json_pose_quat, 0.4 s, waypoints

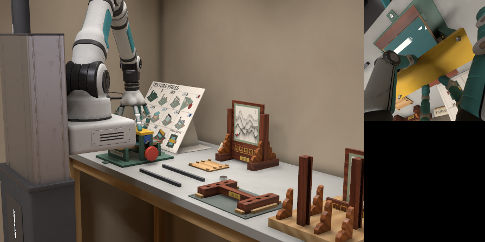R 431 405 127, 3 -1 -100, 100 2 3, 60, tips 0 -35 147, 111 -36 129, 21 32 148, -21 34 148, -111 -36 130. Base. Camera -514 -1349 494, 55 82 -17, 83 -56 0
{"arm": {"position": [0.431, 0.405, 0.127], "rotation": [0.012, 0.699, 0.715, 0.008], "gripper": 0.060, "thumb": [0.000, -0.035, 0.147], "index": [0.111, -0.036, 0.129], "middle": [0.021, 0.032, 0.148], "ring": [-0.021, 0.034, 0.148], "little": [-0.111, -0.036, 0.130]}, "base": [0.000, 0.000, 0.000]}

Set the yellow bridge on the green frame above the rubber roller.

{"arm": {"position": [0.431, 0.405, 0.125], "gripper": 0.065, "thumb": [0.000, -0.052, 0.147], "index": [0.112, -0.036, 0.129], "middle": [0.027, 0.041, 0.148], "ring": [-0.028, 0.043, 0.148], "little": [-0.112, -0.036, 0.129]}}
